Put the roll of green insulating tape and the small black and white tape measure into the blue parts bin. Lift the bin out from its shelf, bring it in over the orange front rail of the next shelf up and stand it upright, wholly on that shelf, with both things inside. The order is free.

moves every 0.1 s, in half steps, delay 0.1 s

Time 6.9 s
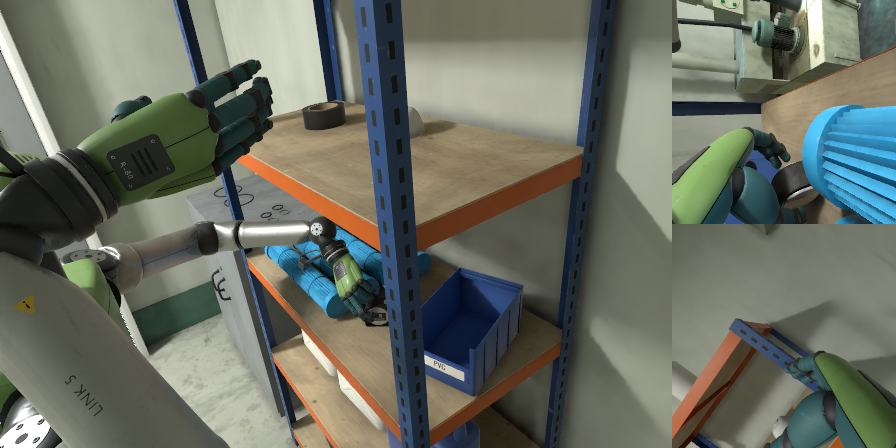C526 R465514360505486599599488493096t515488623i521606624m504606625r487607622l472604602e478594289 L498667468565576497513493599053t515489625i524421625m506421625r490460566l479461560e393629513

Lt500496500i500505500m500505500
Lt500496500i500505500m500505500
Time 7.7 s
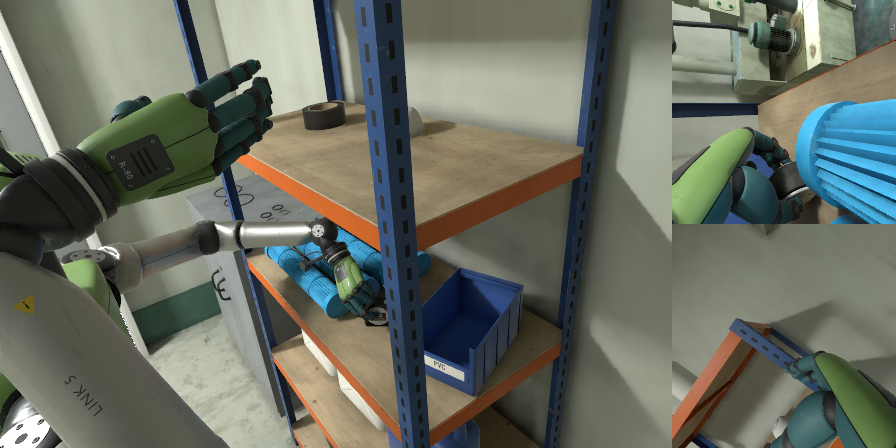C526 R465514360505486599599488493096t515488623i521606624m504606625r487607622l472604602e478594289 L498668468565576497514492599031t515479625i524433626m506433625r490460566l479461560e393628512

Lt500498500i500501500m500501500
Lt501486497i499506498m500505498r500500498l500500499
Lt502473492i498512496m499511495r500500497l501500497
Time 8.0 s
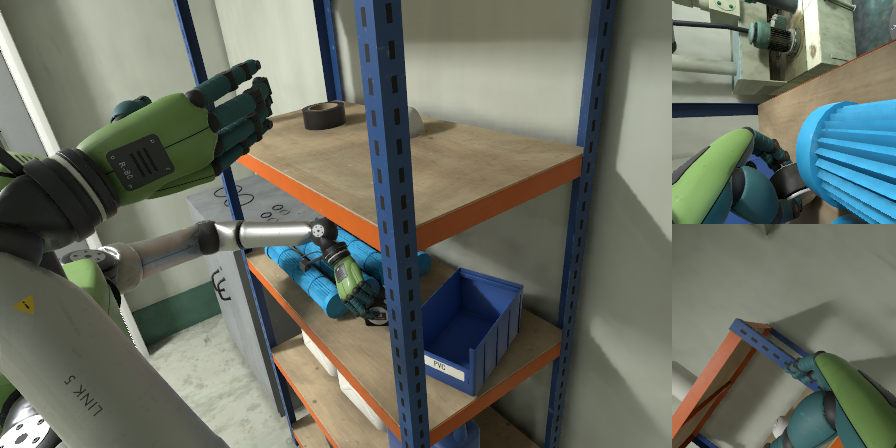C526 R465514360505486599599488493096t515488623i521606624m504606625r487607622l472604602e478594289 L498668468565576497514492599029t515479625i524434626m506435626r490460566l479461560e393628512

Lt504465487i498517494m499515493
Lm499515493r500500497l501499497
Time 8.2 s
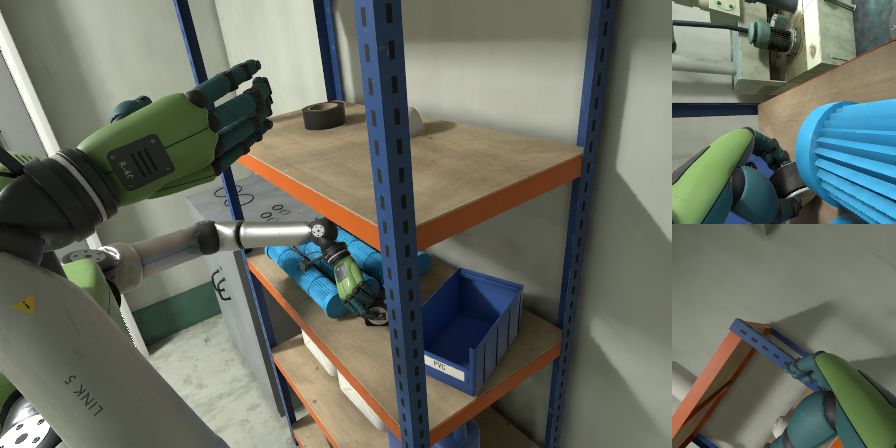C526 R465514360505486599599488493096t515488623i521606624m504606625r487607622l472604602e478594289 L498668468565576497514492599027t515476624i523434626m506435625r490460564l479461558e393628512

Lt503466488i498518494m499517493r500500497l501500497
hold
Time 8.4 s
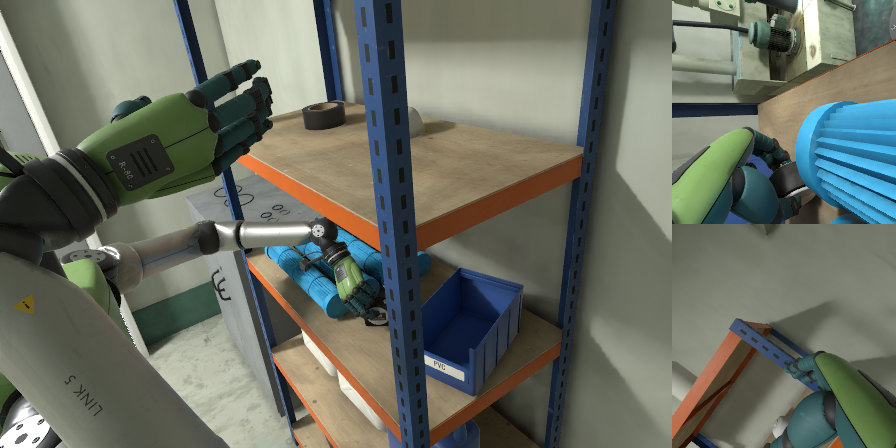C526 R465514360505486599599488493096t515488623i521606624m504606625r487607622l472604602e478594289 L498668468565576497514492599026t516476624i524434625m506435625r490460563l479460556e393628512

L501498499500498500500r500500497l500500498
L510484495497494497500
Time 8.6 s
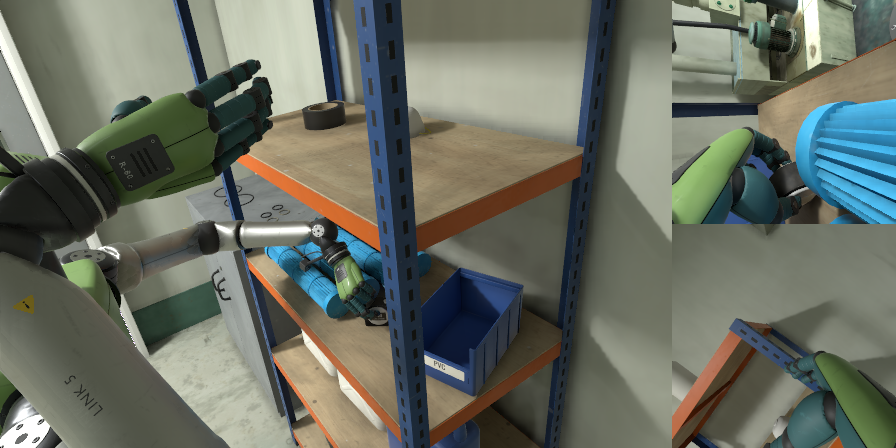C526 R465514360505486599599488493096t515488623i521606624m504606625r487607622l472604602e478594289 L498668468565576497514492599026t515476624i524435625m505436625r490460561l479461555e393628512

L521464492493492496500t503466487r500499497l500500498
L532444486488486495500
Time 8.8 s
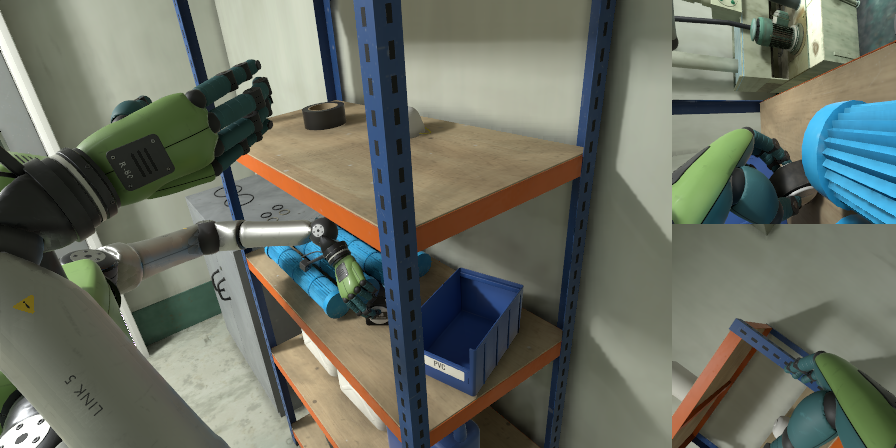C526 R465514360505486599599488493096t515488623i521606624m504606625r487607622l472604602e478594289 L500666467565576497511494599026t515476624i524435625m505435625r490460560l479460554e393628512

L539432481487482493500r500499498l500499498
L544422478483478492500
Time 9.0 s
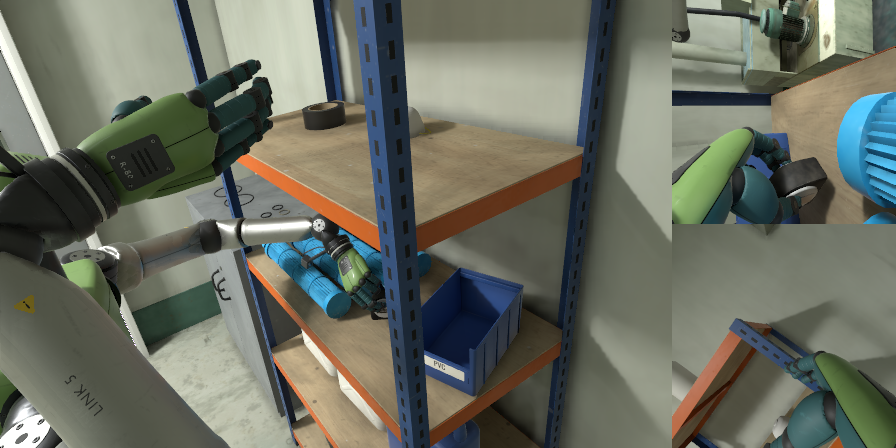C526 R465514360505486599599488493096t515488623i521606624m504606625r487607622l472604602e478594289 L504660465567574498505498600026t515476624i524435626m505435626r490459558l479461553e395628512

L547418478483476492500e525474493
L550414478480476492500m500517492r500499499l500499499e528470493
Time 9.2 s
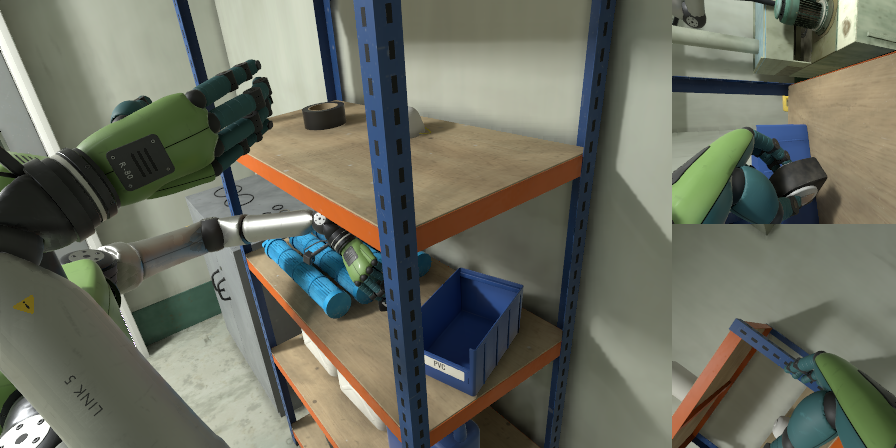C526 R465514360505486599599488493096t515488623i521606624m504606625r487607622l472604602e478594289 L509652463569573499497505600026t515476624i524435626m505435626r490459557l478459552e398626511

L551418477478476491500
L557428474478474491500
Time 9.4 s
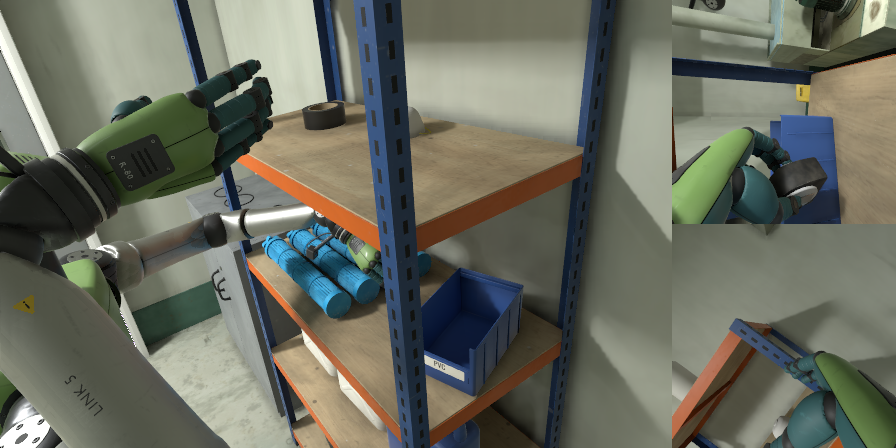C526 R465514360505486599599488493096t515488623i521606624m504606625r487607622l472604602e478594289 L515643461571571499488512599026t516476624i524435626m506435626r490458557l478459551e401623510

L564438469477474492500r499499499
L571458459477476495500
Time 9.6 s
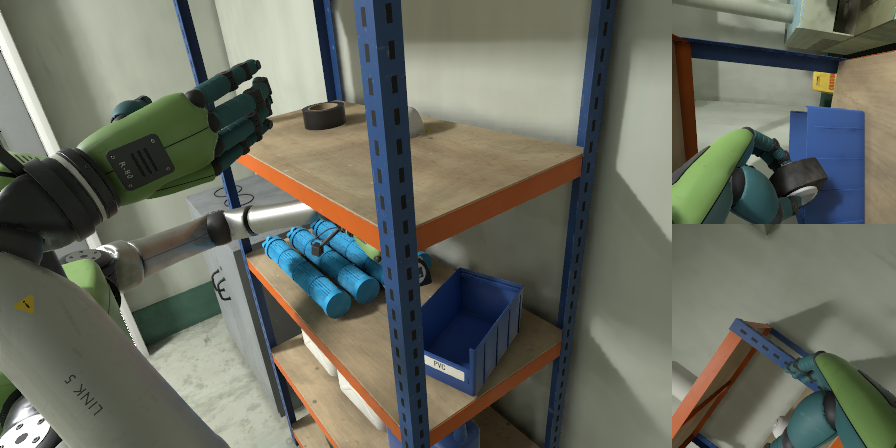C526 R465514360505486599599488493096t515488623i521606624m504606625r487607622l472604602e478594289 L521635458573568501479521596026t516476624i524435626m506435626r490458556l478459551e405621508

L577472452477476498500
L583490446479476502500e565480451
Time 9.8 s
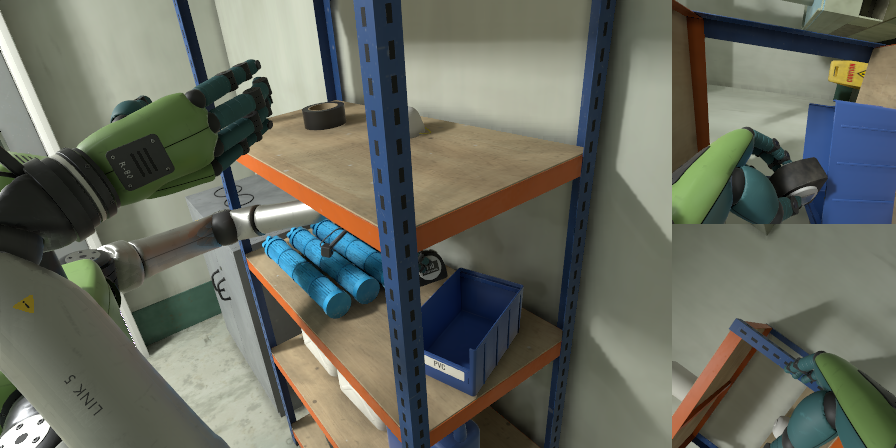C526 R465514360505486599599488493096t515488623i521606624m504606625r487607622l472604602e478594289 L529631453573568501471529591026t516476624i524435626m506435626r490457556l478459551e410619505

L583504446480476506500
L577514449483476509500
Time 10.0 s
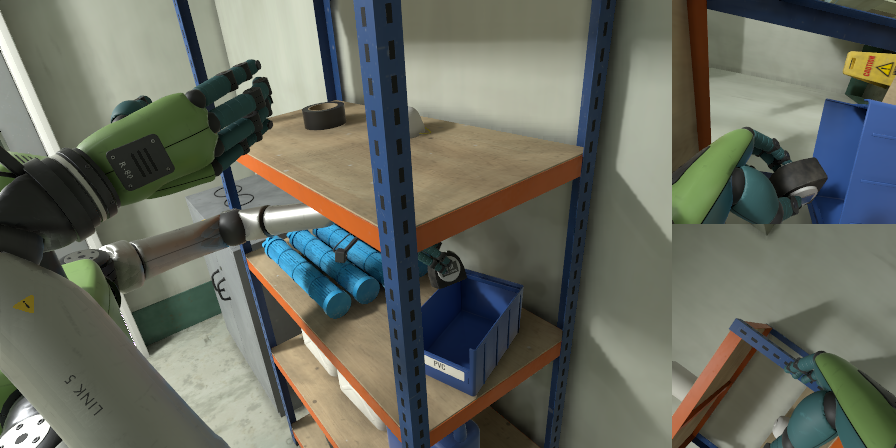C526 R465514360505486599599488493096t515488623i521606624m504606625r487607622l472604602e478594289 L539631448572569502463536585026t516476624i524435626m506435626r490457556l478459551e417617499

L566516458488476513500
L543512477495480517500
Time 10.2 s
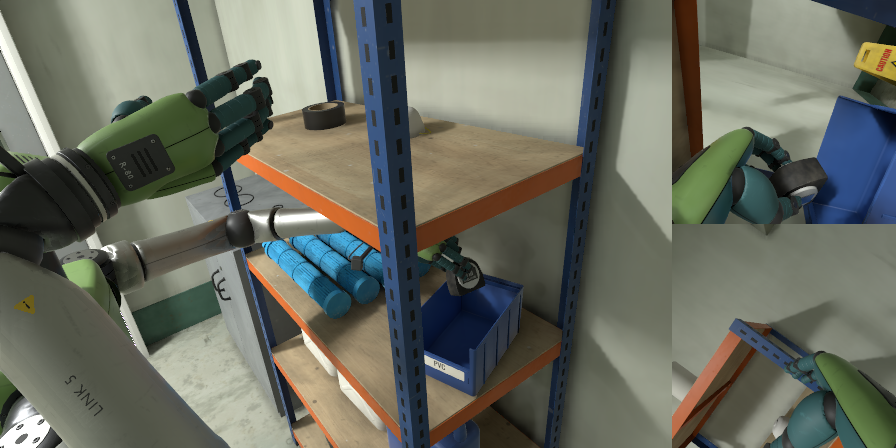C526 R465514360505486599599488493096t515488623i521606624m504606625r487607622l472604602e478594289 L546632442569572504454539580026t516476624i524435626m506435626r490457556l478459551e424615493

L520510494501486517500
L504504504502492510500
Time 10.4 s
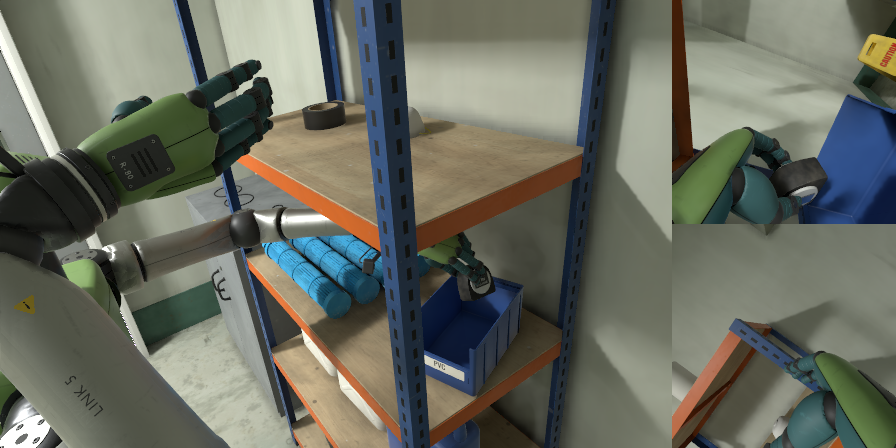C526 R465514360505486599599488493096t515488623i521606624m504606625r487607622l472604602e478594289 L550634440563577508446537576026t515476624i524435626m506435626r490457556l478459551e429613487

hold
hold
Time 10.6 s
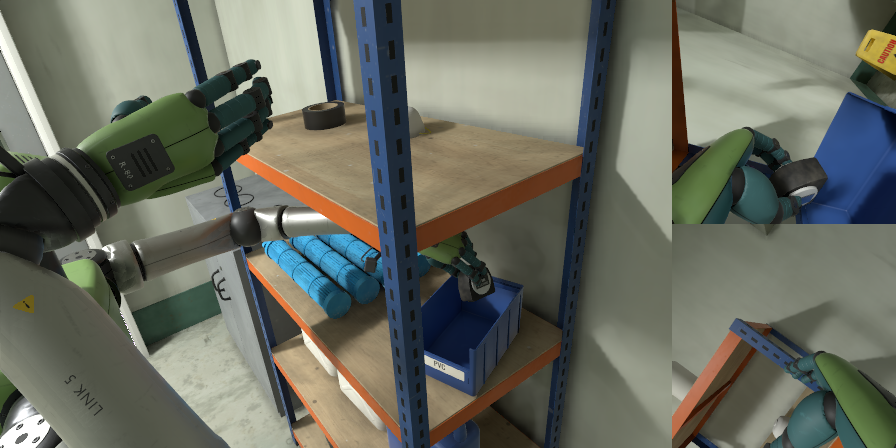C526 R465514360505486599599488493096t515488623i521606624m504606625r487607622l472604602e478594289 L550634441561579509443535575026t515476624i524435626m506435626r490457556l478459551e430611485

hold
L502510504505496507500
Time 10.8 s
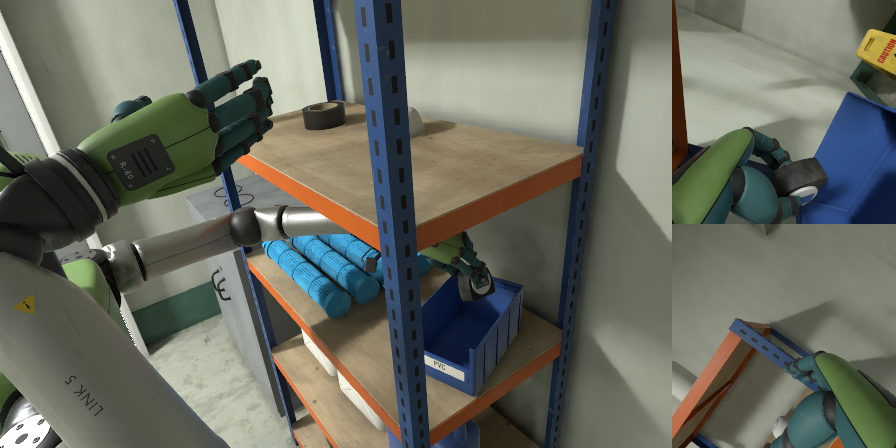C526 R465514360505486599599488493096t515488623i521606624m504606625r487607622l472604602e478594289 L550634441561579509443535575026t516476624i524435626m506435626r490457556l478459551e430611485

L506524505505492515500
L507546507508490524500
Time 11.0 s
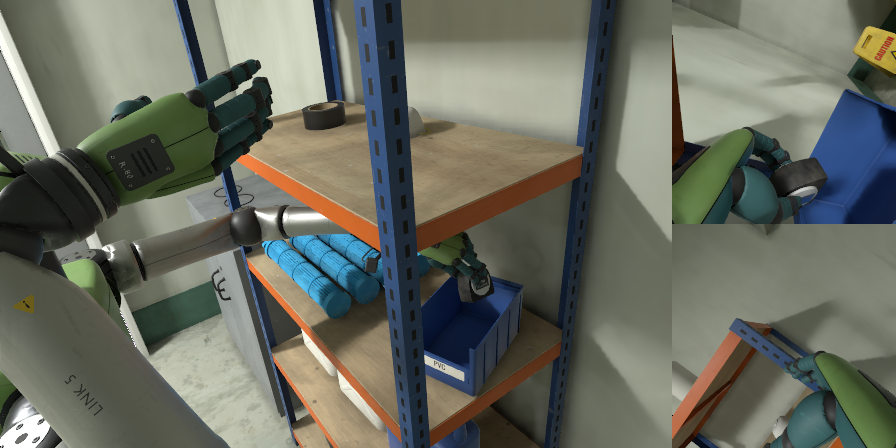C526 R465514360505486599599488493096t515488623i521606624m504606625r487607622l472604602e478594289 L550636442558581512441531574026t515476624i524435626m506435626r490457556l478459551e431611485

L507566507511488526500
L505584507512486528500e525500455
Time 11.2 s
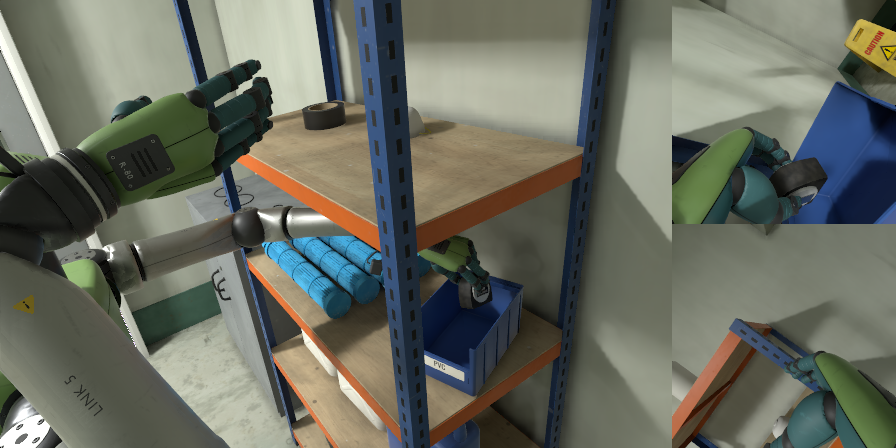C526 R465514360505486599599488493096t515488623i521606624m504606625r487607622l472604602e478594289 L551642443549585517435523572026t515476624i524435626m506435626r490457556l478459551e433610482

L503588506514486526500e525506452
L500576503511488521500e521510457
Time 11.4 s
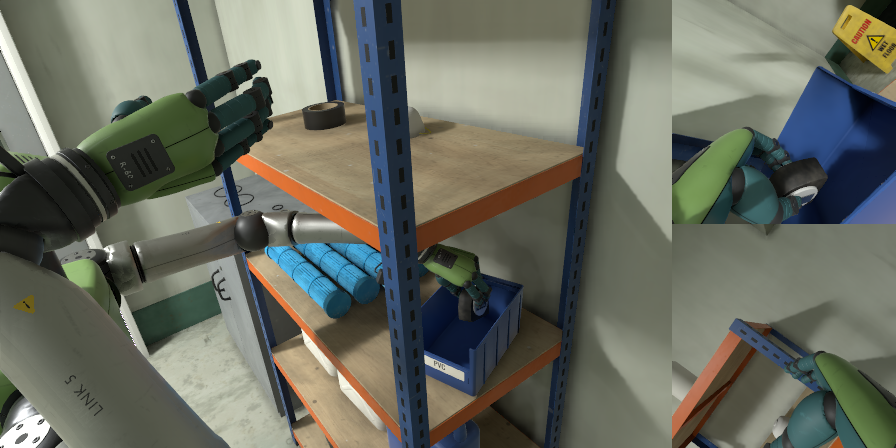C526 R465514360505486599599488493096t515488623i521606624m504606625r487607622l472604602e478594289 L551652444539589523429513570026t516476624i524435626m506435626r490457556l478459551e436610477

L499560499508492515500
L497540500506494511500
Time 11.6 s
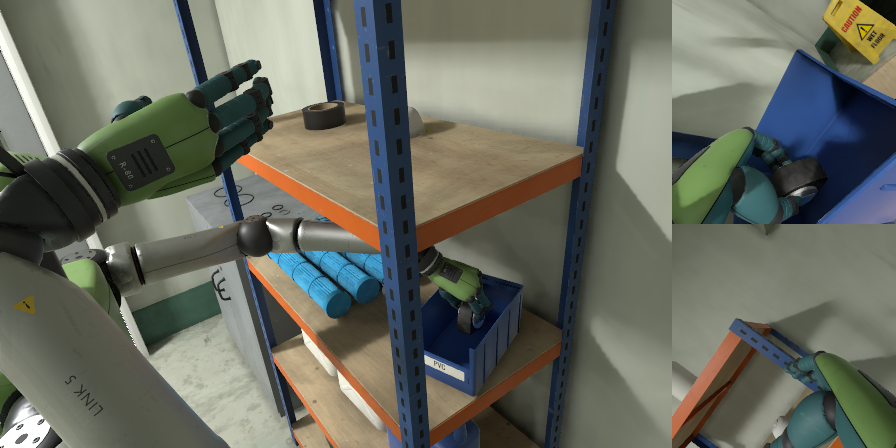C526 R465514360505486599599488493096t515488623i521606624m504606625r487607622l472604602e478594289 L551660444531591527426505567026t515476624i524435626m506435626r490457556l478459551e438612472

L497526500505496507500
L500512500503498503500
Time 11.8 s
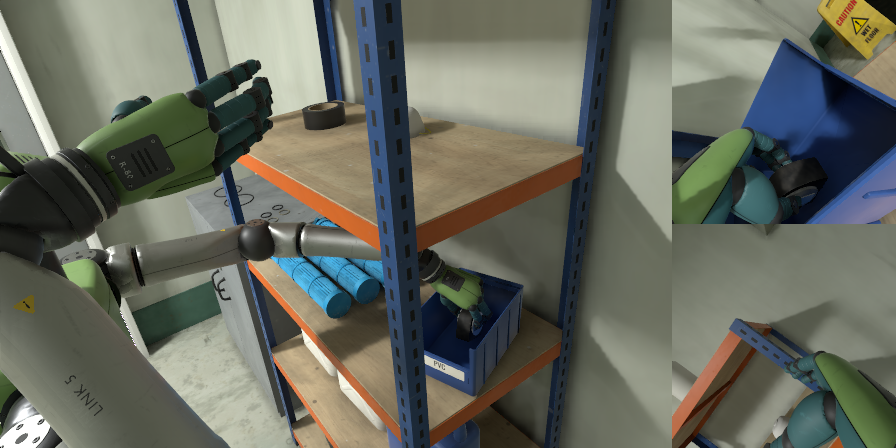C526 R465514360505486599599488493096t515488623i521606624m504606625r487607622l472604602e478594289 L550664444527591530425501566026t515476624i524435626m506435626r490457556l478459551e439613469

hold
hold
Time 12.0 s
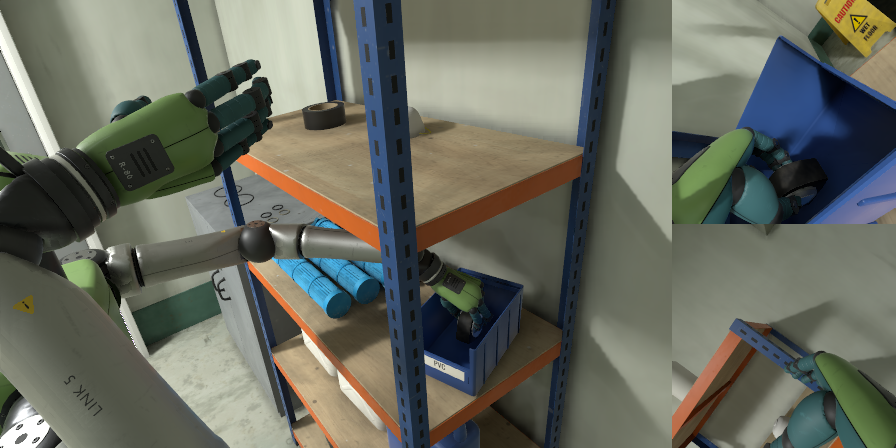C526 R465514360505486599599488493096t515488623i521606624m504606625r487607622l472604602e478594289 L550665444527591531424500565026t515476624i524435626m506435625r490457556l478459551e440613468

Lt502474492i498514496m499513495
L500500500t500491498i499505499m500505498
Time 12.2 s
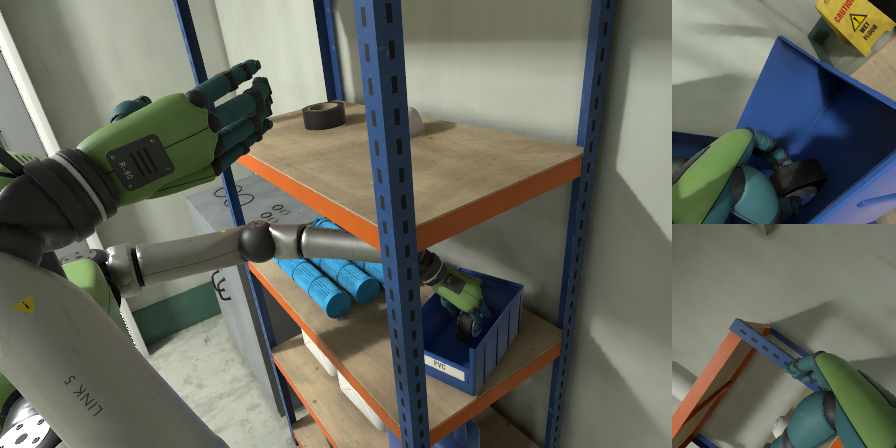C526 R465514360505486599599488493096t515488623i521606624m504606625r487607622l472604602e478594289 L550665444527591531424500565026t515476624i524435626m506435625r490457556l478459551e440613468

L500498500t500501500i500499500m500499500
L501494501t500501500i500499500m500499500
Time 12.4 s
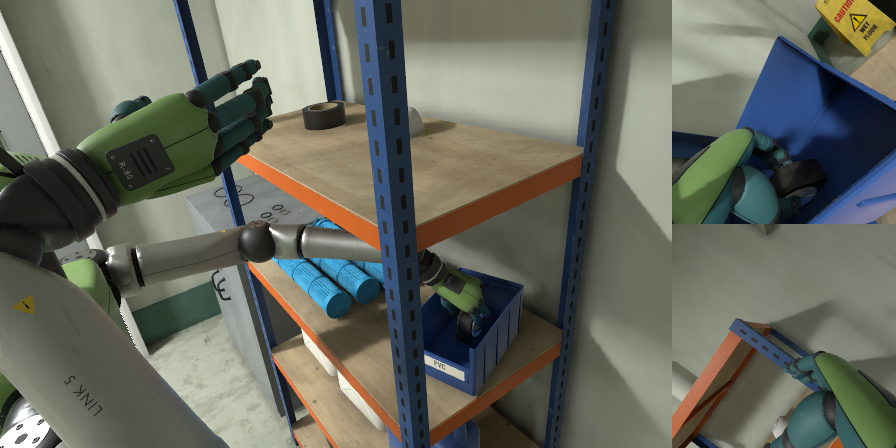C526 R465514360505486599599488493096t515488623i521606624m504606625r487607622l472604602e478594289 L550665444527591531424500565027t515477624i524434626m506435626r490457556l478459551e440613468

L506476505497500494500t500501500i500498500m500498500
L509454508494502489500t500502500i500498500m500498500
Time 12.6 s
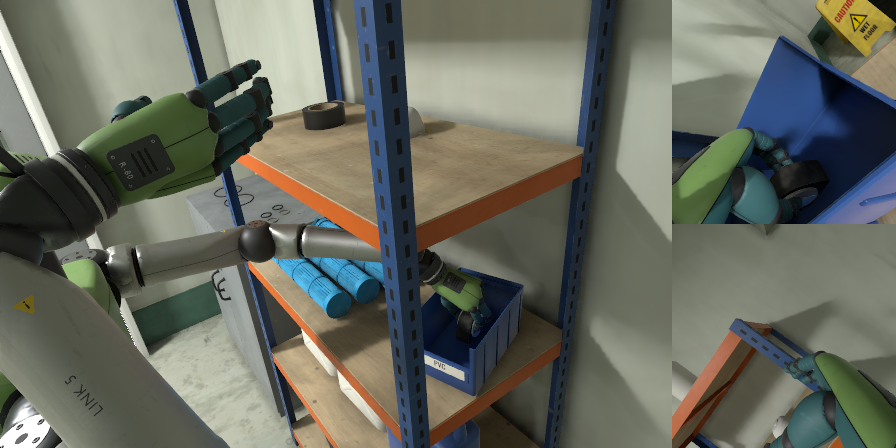C526 R465514360505486599599488493096t515488623i521606624m504606625r487607622l472604602e478594289 L551664444527591531424500565030t515478625i524433626m506433626r490457556l478459551e440613468

L513430515491502481500t500504500i500494500m500494500r500501501l500501501
L519412515489504474500t500508500i500490500m500489500r501503503l501502503
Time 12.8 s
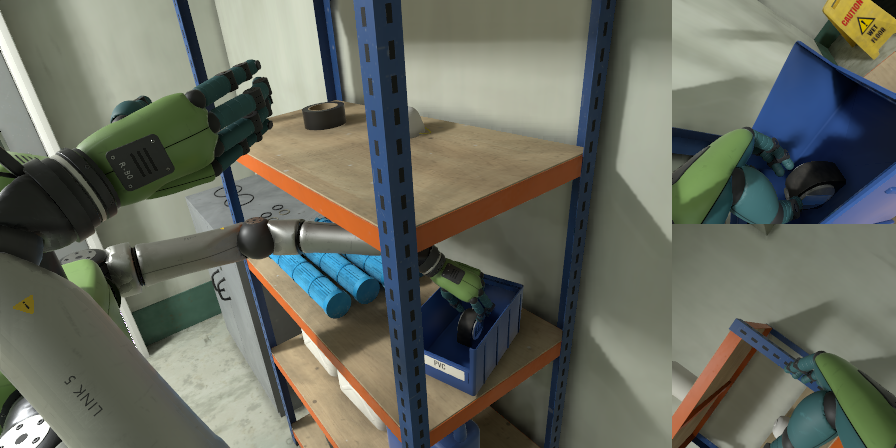C526 R465514360505486599599488493096t515488623i521606624m504606625r487607622l472604602e478594289 L552658445532591528425506566032t515479625i524432626m507432626r490457556l478459551e439612470

L520404516487504469500t500509500i500488500m500488500r500502506l501502505e484478535
L520410513487504469500t500506500l501501503
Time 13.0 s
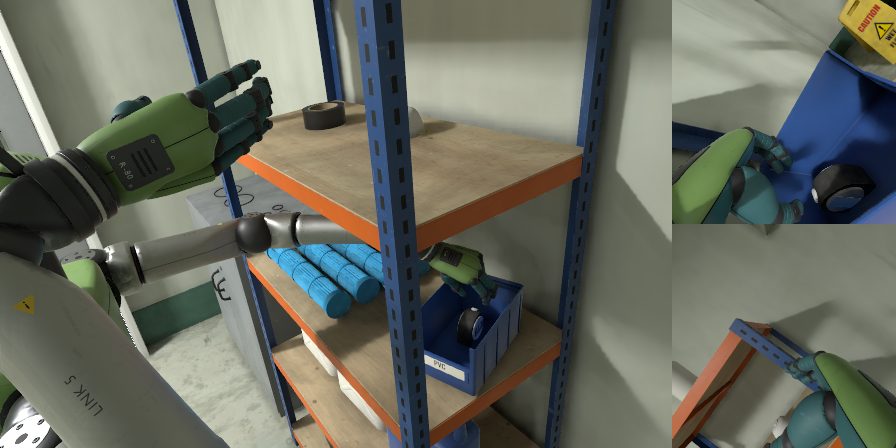C526 R465514360505486599599488493096t515488623i521606624m504606625r487607622l472604602e478594289 L555648447542588524427517566044t515484625i524425626m507425626r490460558l478460553e437610474

L525426512490504466500r500500503l500500502
L527446514492504465500r500500502l500500502
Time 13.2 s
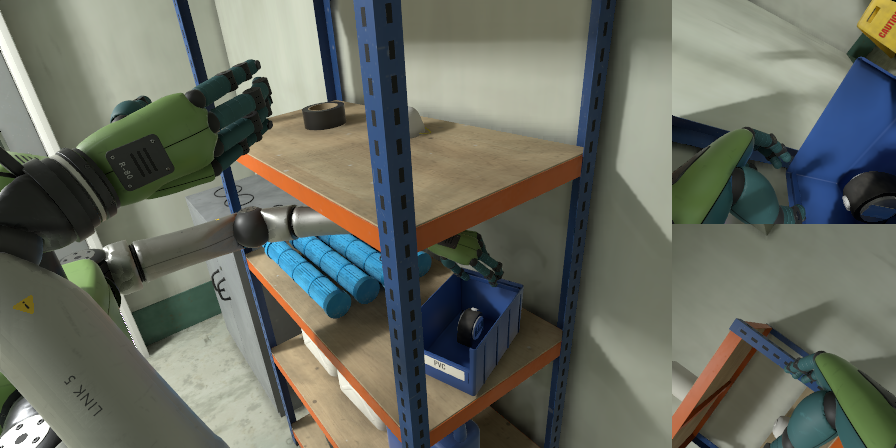C526 R465514360505486599599488493096t515488623i521606624m504606625r487607622l472604602e478594289 L557638448552583519431528566053t515488625i524419626m507419626r490460561l479461555e436608477

L528470529497500468500r500500502
L523488549503494473500r500500502
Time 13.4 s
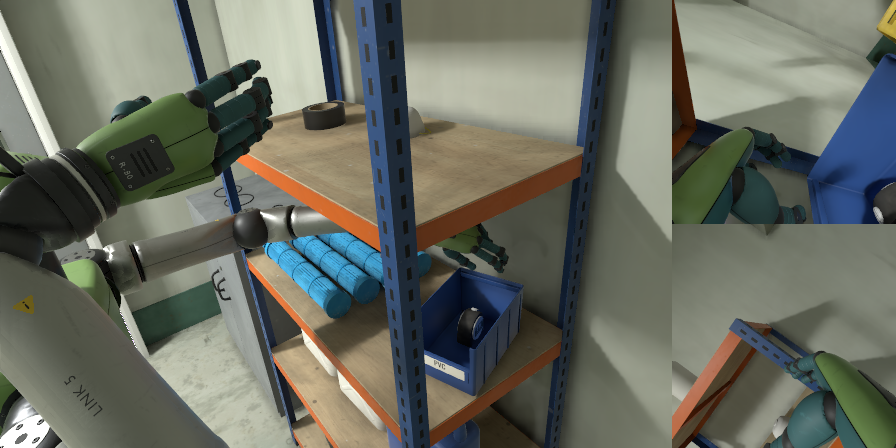C526 R465514360505486599599488493096t515488623i521606624m504606625r487607622l472604602e478594289 L561633450563576517436539566054t515488625i524419626m507419626r490460563l478461556e435609478

L510498569511492488500r500500502l501500502
L498504585517490502500r500500502
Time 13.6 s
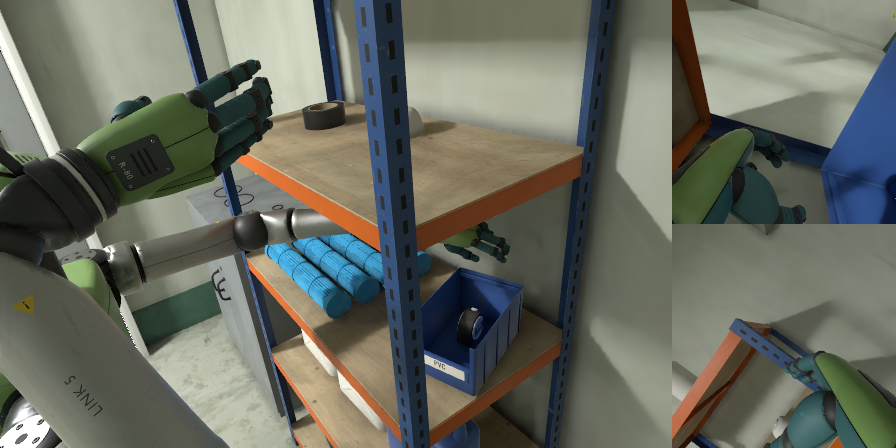C526 R465514360505486599599488493096t515488623i521606624m504606625r487607622l472604602e478594289 L563632456568570520437542566054t515488625i524419626m507419626r490460564l478461557e434612480

L494524589517488508500r500500502e491490516
L495546591517488511500l500500501
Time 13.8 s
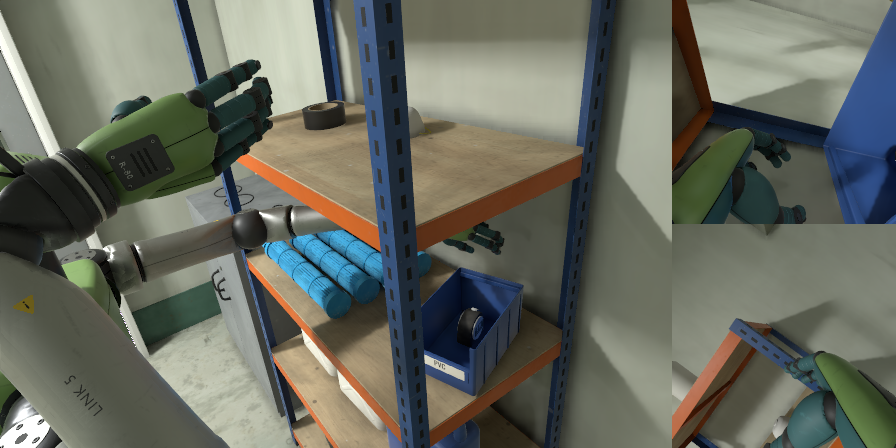C526 R465514360505486599599488493096t515488623i521606624m504606625r487607622l472604602e478594289 L562633466566570528434536566054t515488625i524419626m507419626r490460565l479461559e433611481

L496556584516488509500
L495558582514488508500
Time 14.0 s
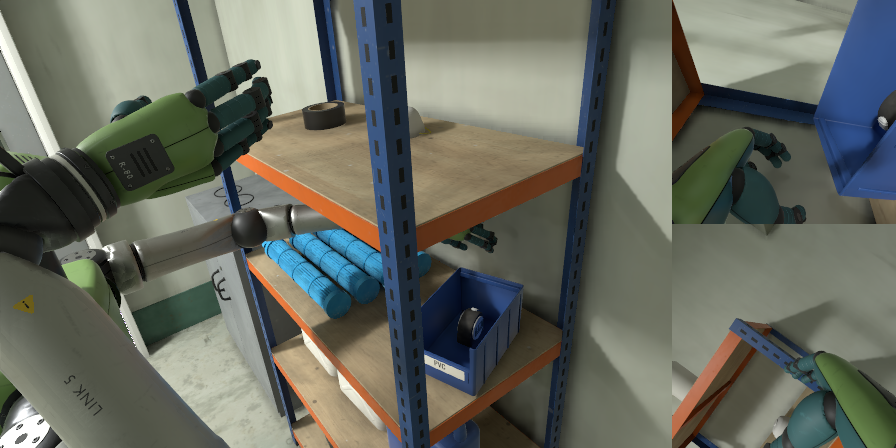C526 R465514360505486599599488493096t515488623i521606624m504606625r487607622l472604602e478594289 L562638476562571535430530565054t515488625i524419626m507419626r490460566l479461559e432611483

L493558581516490506500
L492562577516490506500
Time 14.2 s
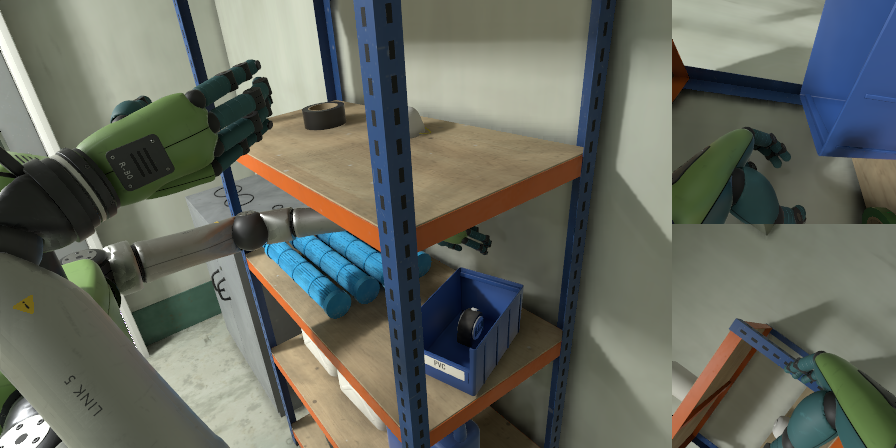C526 R465514360505486599599488493096t515488623i521606624m504606625r487607622l472604602e478594289 L561645485558570541426524563054t515488625i524419626m507419626r490460566l479461559e432613483

L495558555514492505500
L499552534512494505500
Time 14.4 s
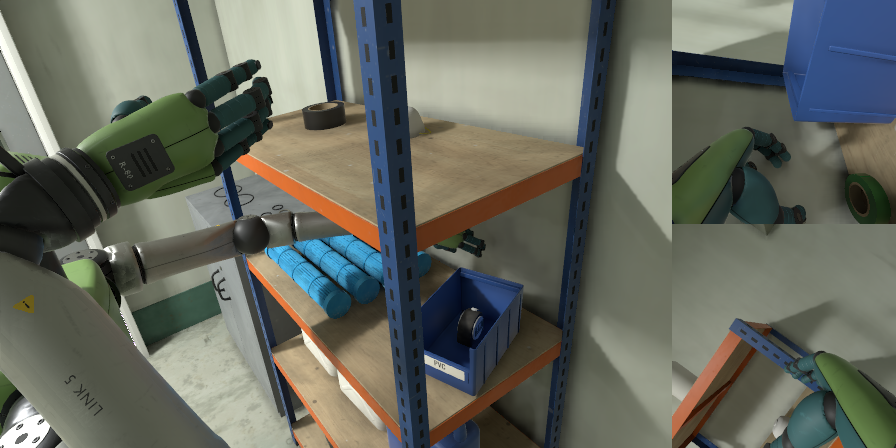C526 R465514360505486599599488493096t515488623i521606624m504606625r487607622l472604602e478594289 L560651493555569547424519562054t515488625i524419626m507419626r490460566l479461559e432615483

L501532514
L500510503
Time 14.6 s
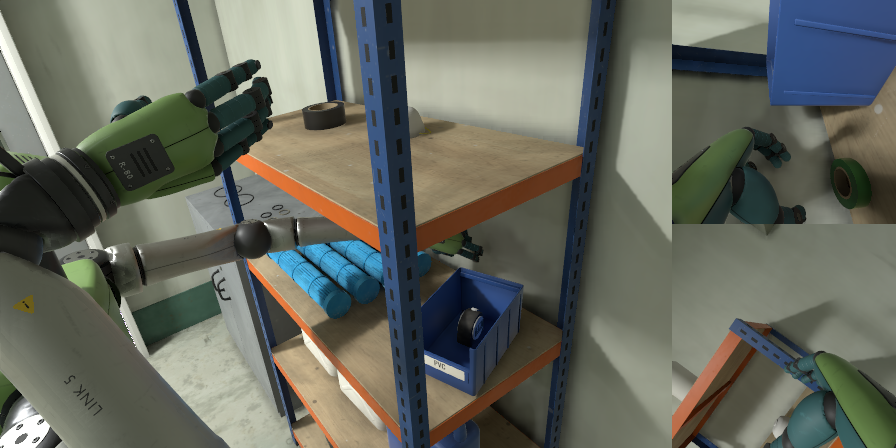C526 R465514360505486599599488493096t515488623i521606624m504606625r487607622l472604602e478594289 L559656496553568550422515561054t515488625i524419626m507419626r490460566l479461559e433618481

hold
hold
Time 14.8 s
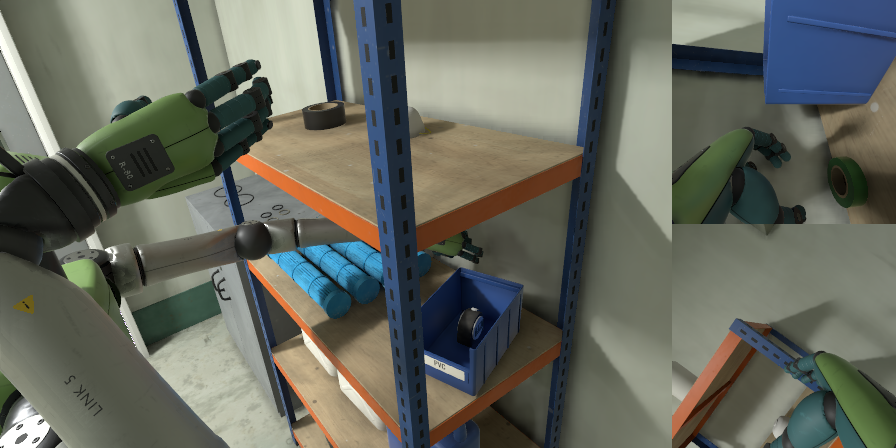C526 R465514360505486599599488493096t515488623i521606624m504606625r487607622l472604602e478594289 L559657496553568550422515561054t515488625i524419626m507419626r490460566l479461559e433618480

L499518501504500501500t500502500i499497500m500497500
L496536504506500503500t500508500i499492500m500491500
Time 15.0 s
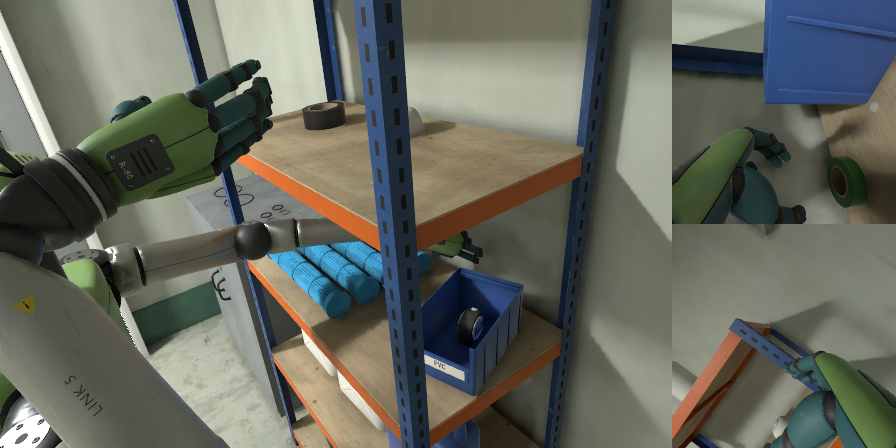C526 R465514360505486599599488493096t515488623i521606624m504606625r487607622l472604602e478594289 L559657496553568551422515561054t515488625i524419626m507419626r490460566l479461559e433618480

L493554502509498502500t500513500i500487500m500486500
L493560499509498502500i500489499m500489499e500518494
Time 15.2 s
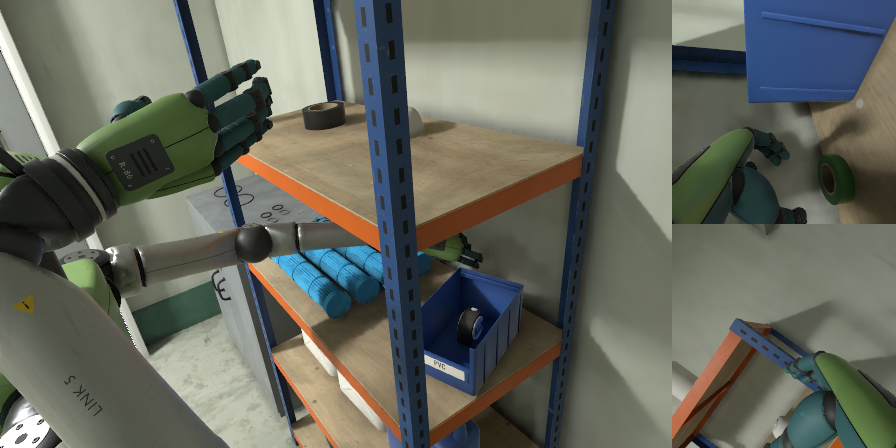C526 R465514360505486599599488493096t515488623i521606624m504606625r487607622l472604602e478594289 L559662497552567553422513561064t515493625i523413626m507413626r490460566l479461559e433620480

L496556496509500502500
L500544497507498501500
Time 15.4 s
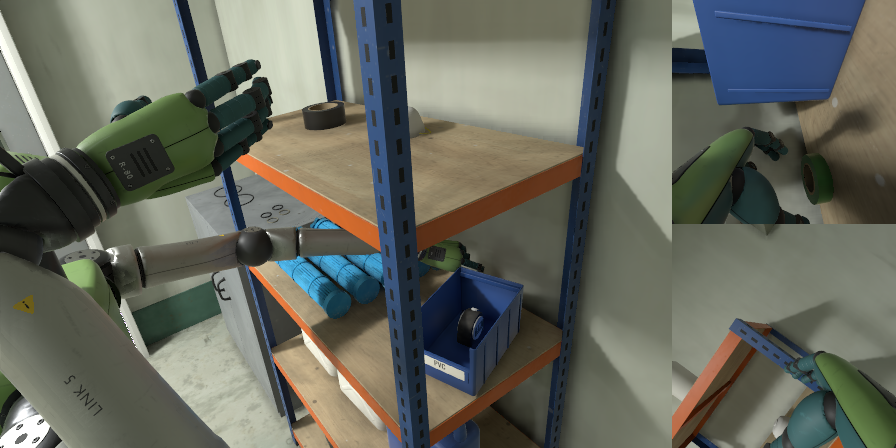C526 R465514360505486599599488493096t515488623i521606624m504606625r487607622l472604602e478594289 L558669496551566555422510561079t515500625i524406626m507406625r490460566l479461559e433622479

L500534494506498500500
L500524497504498501500
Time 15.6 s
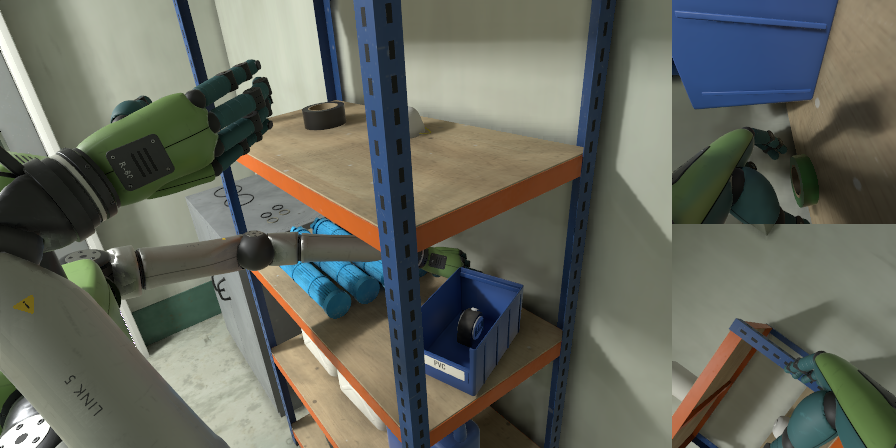C526 R465514360505486599599488493096t515488623i521606624m504606625r487607622l472604602e478594289 L558673496551565557421508561082t515501625i524405625m507405625r490460566l479461559e433624478

L499512499501500501500
hold
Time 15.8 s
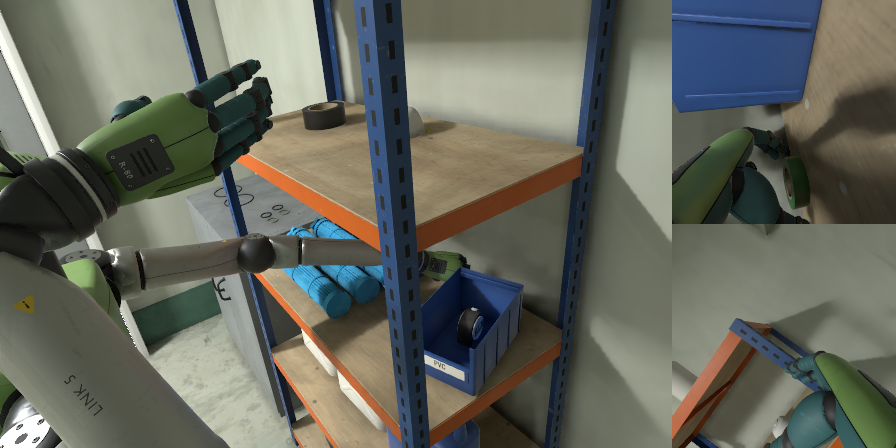C526 R465514360505486599599488493096t515488623i521606624m504606625r487607622l472604602e478594289 L558675496550564558421507561082t515502625i524405625m507405625r490460566l479461559e434625476

hold
hold
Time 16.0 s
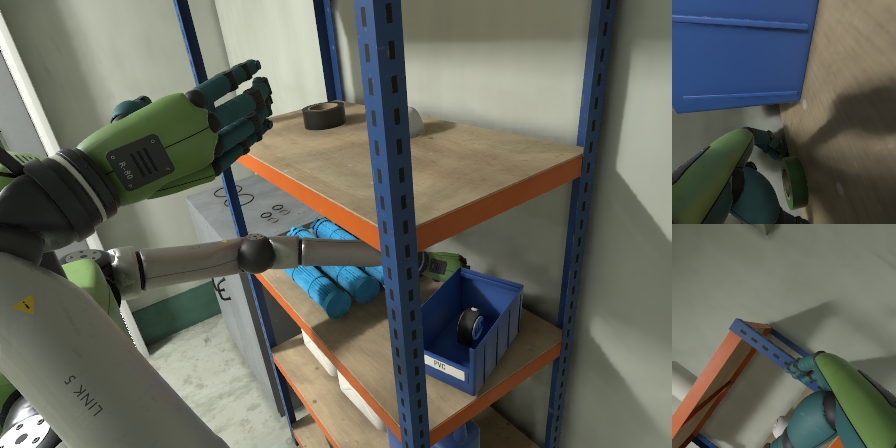C526 R465514360505486599599488493096t515488623i521606624m504606625r487607622l472604602e478594289 L558675496550564558421507561082t515502625i524405625m507405625r490460566l479461559e434625476

Lt500498500i500504500m500503500
Lt500492500i500510500m500509500
Lt500489500i500513500m500512500
Lt500489500i500513500m500512500
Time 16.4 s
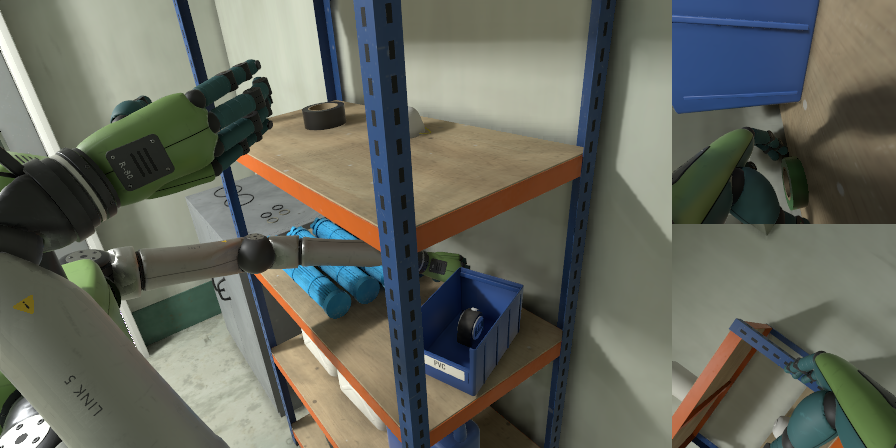C526 R465514360505486599599488493096t515488623i521606624m504606625r487607622l472604602e478594289 L558675496550564558421507561075t515499625i524409625m507408625r490460566l479461559e434625477

Lt500490500i500512500m500512500
Lt500490500i500505500m500505500
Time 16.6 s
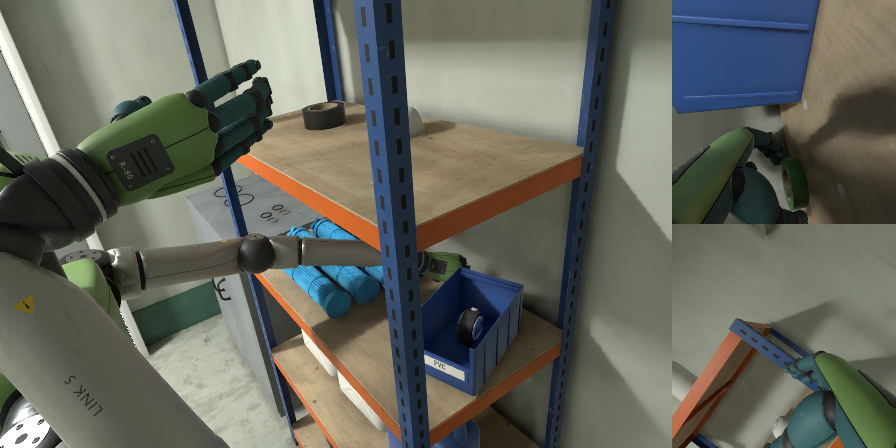C526 R465514360505486599599488493096t515488623i521606624m504606625r487607622l472604602e478594289 L558675496550564558421507561059t515492625i524418625m507416625r490460566l479461559e434625477

Lt500502500i500499500m500505500
Lt500499500i500501500m500501500
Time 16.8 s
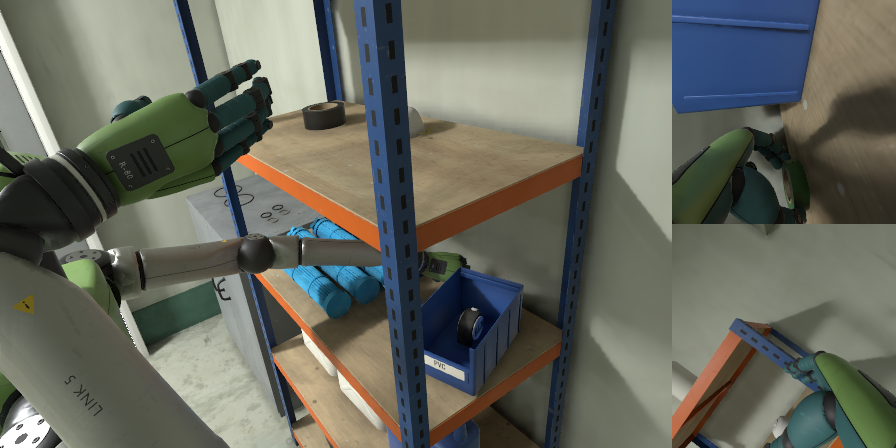C526 R465514360505486599599488493096t515488623i521606624m504606625r487607622l472604602e478594289 L558675496550564558421507561053t515489625i524421625m507422625r490460566l479461559e434625477

Lt500495500i500505500m500503500r500500498l500500499
Lt501488499i499507500m500504499r500500497l501500497
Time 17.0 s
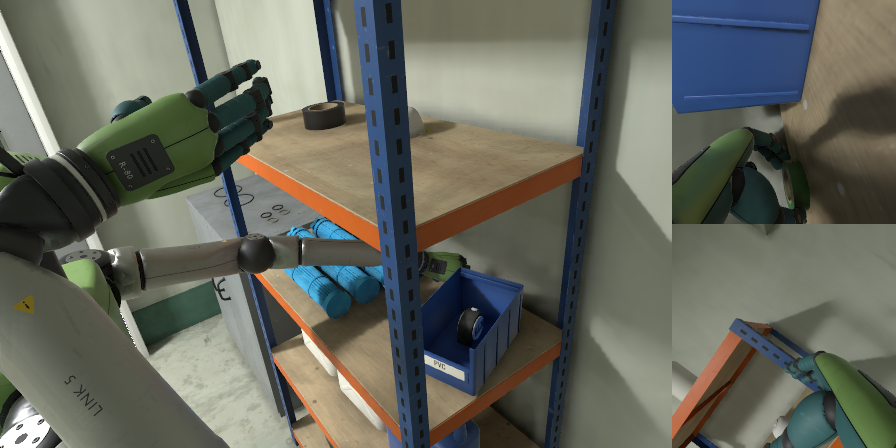C526 R465514360505486599599488493096t515488623i521606624m504606625r487607622l472604602e478594289 L558675496550564558421507561054t515490625i524420625m507422625r490460566l479461559e434625477

hold
Lt501487498i499507499m500506498r500500497l501499497
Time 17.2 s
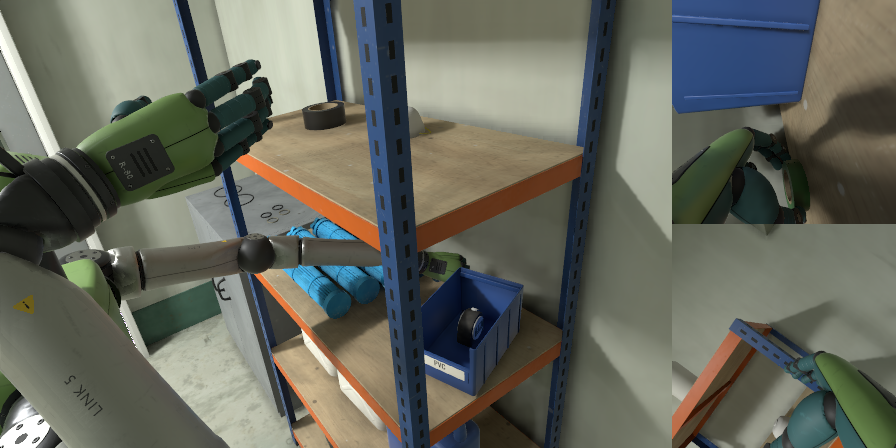C526 R465514360505486599599488493096t515488623i521606624m504606625r487607622l472604602e478594289 L558675496550564558421507561052t515489625i524421626m507422625r490460564l479461557e434625477

Lr500500497l501499498
Lt500488499l500500498
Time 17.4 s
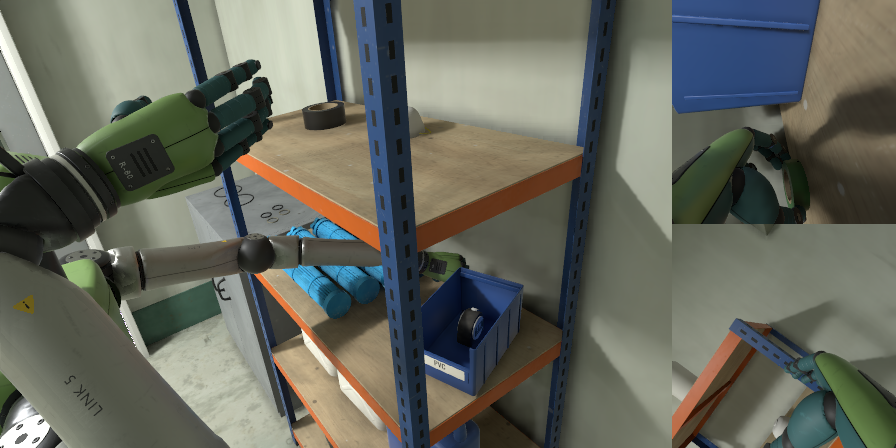C526 R465514360505486599599488493096t515488623i521606624m504606625r487607622l472604602e478594289 L558675496550564558421507561052t515489624i524422626m507422625r490460562l479460556e434625477

Lr500500497l500500498
L500496500
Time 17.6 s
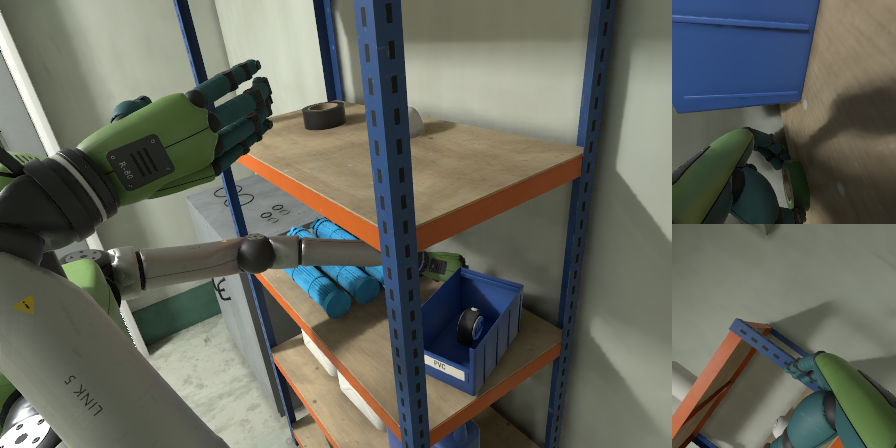C526 R465514360505486599599488493096t515488623i521606624m504606625r487607622l472604602e478594289 L558675496550564558421507561052t515489624i524422625m507423625r490460561l479460555e434625477

L500480503500502500500t501489499i500506499m500506499r500499497l500499498
L497458506500506500500l500499498
